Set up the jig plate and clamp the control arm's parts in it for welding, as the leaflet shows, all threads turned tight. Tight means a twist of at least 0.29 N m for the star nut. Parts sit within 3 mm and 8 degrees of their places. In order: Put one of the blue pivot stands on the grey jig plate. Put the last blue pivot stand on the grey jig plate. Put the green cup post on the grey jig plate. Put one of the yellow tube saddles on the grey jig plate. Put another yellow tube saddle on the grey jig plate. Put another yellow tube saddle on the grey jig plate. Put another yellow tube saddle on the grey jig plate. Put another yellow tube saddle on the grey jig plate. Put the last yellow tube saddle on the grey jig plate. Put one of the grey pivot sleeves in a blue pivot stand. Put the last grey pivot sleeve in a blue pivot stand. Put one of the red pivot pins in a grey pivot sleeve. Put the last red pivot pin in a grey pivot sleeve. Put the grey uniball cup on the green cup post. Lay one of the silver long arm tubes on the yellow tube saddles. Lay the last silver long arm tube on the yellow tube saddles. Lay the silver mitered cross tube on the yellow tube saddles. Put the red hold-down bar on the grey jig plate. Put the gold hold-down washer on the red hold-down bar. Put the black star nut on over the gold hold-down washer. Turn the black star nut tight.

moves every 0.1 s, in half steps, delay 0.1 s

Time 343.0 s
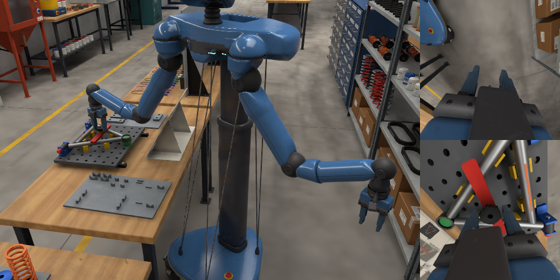C529 R345728706500600500405500531055e413689670 L635717486501600499571499430047e576684535

R500500500500396500500
R500500500500394500500
R500500500500402500500
R500500500500440500500
hold
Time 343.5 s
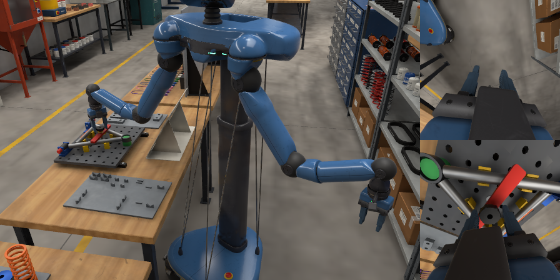C529 R345728706500600500421500439055e413689670 L635717486501600499571499430047e576684535

hold
R500498500500500500478
hold
hold
R500500500
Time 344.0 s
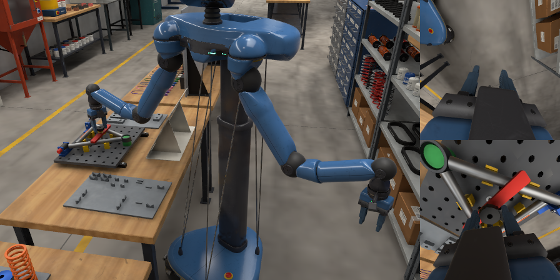C529 R345728706500600500427500431045e413689670 L635717486501600499571499430047e576684535

hold
hold
R500500500499546502500
R500500500499592502500
R498500499499606502500
R498500499500606500500
